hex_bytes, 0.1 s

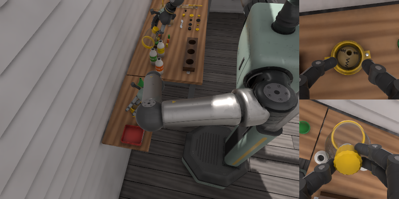R -15 712 958, -47 87 16, -16 -26 95, 29, tips 0 -25 144, 23 17 146, 0 22 146, -23 80 145. L -146 913 598, -52 82 23, 42 1 91, 36, tips 0 28 145, 23 -103 129, 0 -25 147, -23 -103 129. Base. Camera 1044, -7 84 54, 100 8 0

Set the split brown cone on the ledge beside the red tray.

800800800800800800E218008008008008008008008008008008008007FB802881800800800C5E8007EC800800800800800819800800800800800800800
